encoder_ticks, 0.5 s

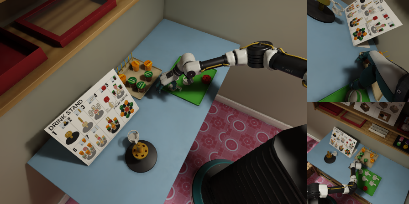R joints -13 64 79 74 -35 -16, 370 -619 894, 0 -5 -100, 100 0 0, 75, tips 15 2 124, 24 92 125, 6 92 125, -10 40 66, -22 39 59. Torso joints 459. Base. Camera 610 -32 1745, -14 -52 -84, -97 26 0
1896,2780,2942,2892,1645,1866,75,15,2,124,24,92,125,6,92,125,-10,40,66,-22,39,59,459,0,0,2048

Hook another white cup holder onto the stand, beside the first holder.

1926,2809,2712,3254,1588,1455,75,15,2,124,24,92,125,6,93,125,-10,40,66,-22,39,60,459,0,0,2048
